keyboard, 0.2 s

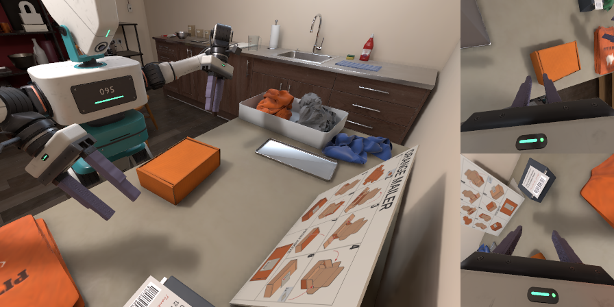R -224 343 304, 64 75 -16, -76 65 -1, 81. L -59 307 739, -13 88 -45, -59 -44 -68, 31. Base. Camera 495, 1 57 82, 100 -2 0

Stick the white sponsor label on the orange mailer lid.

R> d13 f8 s36 i1 e7 l3 x5 L> d12 r2 w17 i2 q3 j3 x10
